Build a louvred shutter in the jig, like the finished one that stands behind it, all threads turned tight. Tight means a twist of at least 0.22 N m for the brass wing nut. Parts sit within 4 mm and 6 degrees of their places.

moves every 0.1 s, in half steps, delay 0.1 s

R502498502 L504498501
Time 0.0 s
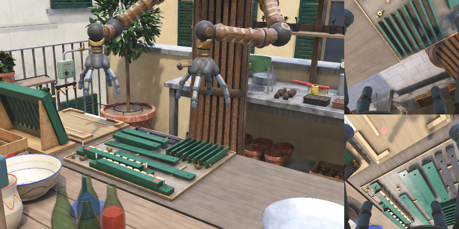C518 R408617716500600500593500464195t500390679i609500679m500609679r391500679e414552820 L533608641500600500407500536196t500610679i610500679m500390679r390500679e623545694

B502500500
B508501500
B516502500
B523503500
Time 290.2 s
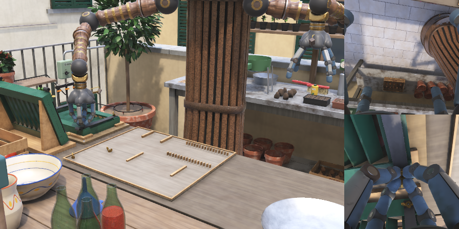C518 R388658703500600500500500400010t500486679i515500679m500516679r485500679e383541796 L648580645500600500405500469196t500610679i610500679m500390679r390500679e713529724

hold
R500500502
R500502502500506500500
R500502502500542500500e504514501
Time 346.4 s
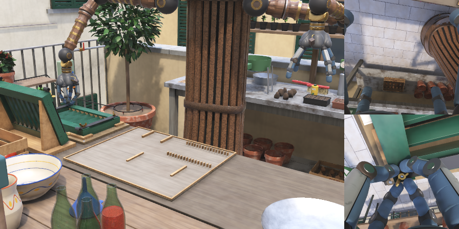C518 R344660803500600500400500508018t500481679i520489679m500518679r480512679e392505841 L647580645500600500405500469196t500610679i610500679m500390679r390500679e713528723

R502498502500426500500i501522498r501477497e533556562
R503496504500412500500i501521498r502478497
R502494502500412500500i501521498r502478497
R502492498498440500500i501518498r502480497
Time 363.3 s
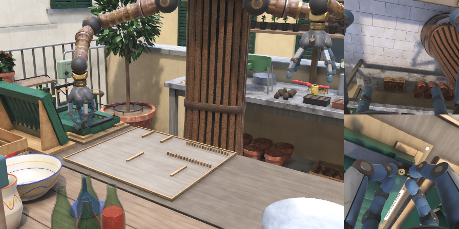C518 R388655704500600500416500445025t500478679i524505679m500523679r477493679e386546801 L648580645500600500405500469196t500610679i610500679m500390679r390500679e713528724

R519470524500464500500r500506500e491466511
R529482532500448500500e492464515
R531488536500442500500e494468517
R533492536502440500500e496474513
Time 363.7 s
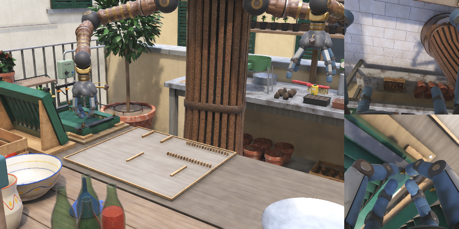C518 R392649709500600499436499423025t500478679i523500679m500523679r477500679e384540805 L648580645500600500405500469196t500610679i610500679m500390679r390500679e713528724

R533494536502440500500e496472513
R533496538500440498500e496468513
R531494536500440498500
R533494536500440500500
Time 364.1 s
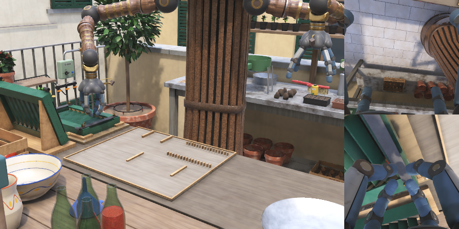C518 R400648716500600500478500402025t500478679i523500679m500523679r477500679e383533809 L648580645500600500405500469196t500610679i610500679m500390679r390500679e713528724

R533496538500442500500
R533498538502442500500
R533498536502440500500e495468497
R533498536500440500500e495462495
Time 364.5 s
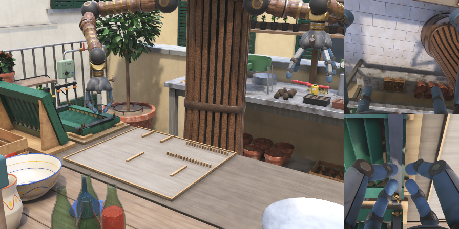C518 R407647724500600500524500403025t500478679i523500679m500523679r477500679e383527812 L648580645500600500405500469196t500610679i610500679m500390679r390500679e713528724

R533500536500440500500e495464497
R533502536500440500500
R533502538502440498500
R532502538502440498500
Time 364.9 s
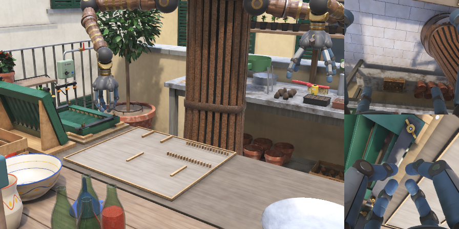C518 R414648732499600500566500424025t500478679i523500679m500523679r477500679e382519811 L648580645500600500405500469196t500610679i610500679m500390679r390500679e713528724

R531502536500440500500
R533504534500442500500
R531506534500446500500e501498506
R524510527500458500500e504520518
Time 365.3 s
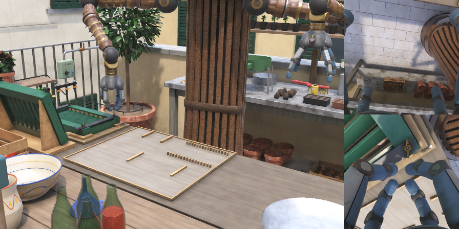C518 R421649739500600500592500462025t500478679i523500679m500523679r477500679e382513810 L648580645500600500405500469196t500610679i610500679m500390679r390500679e713528724

R517518518500474500500e501520508
R508516511500486500500e499510494
Re499506496
hold
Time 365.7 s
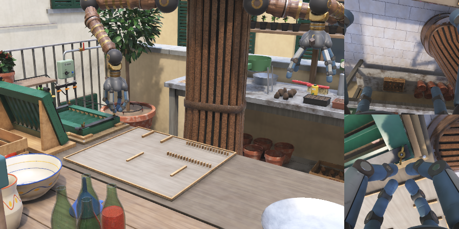C518 R424652743500600500598500479025t500478679i523500679m500523679r477500679e382516812 L648580645500600500405500469196t500610679i610500679m500390679r390500679e713528724

hold
R499500506500502500500i499500500m500499500
R491504519500512500500t500501499i498500499m500498499r501500499
R480508531500520498500t500507497i490500495m500489495r510500495
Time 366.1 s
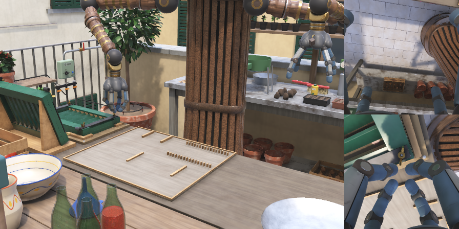C518 R424652743500600500597500477025t500478679i523500679m500522679r477500679e382516812 L648580645500600500405500469196t500610679i610500679m500390679r390500679e713528724

R478506533500520498500t500502500i498500500m500498500r502500500
R483502527500518500500t500503498i494500497m500494497r506500497
R492504513t500511494i484500491m500484491r516500491
R497508505t500499501i501500501m500501501r499500501
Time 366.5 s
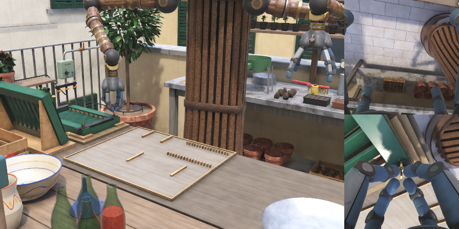C518 R420653749500600500593500464015t500482677i517500676m500516676r483500676e384517821 L648580645500600500405500469196t500610679i610500679m500390679r390500679e713528724

R500512500t500505498i493500496m500492496r507500496
R500516500t500505498i491501496m500491495r508501496
R500520502t500497501i503501502m500503502r496501502
R501518504t500497502i503501502m500503502r496501503
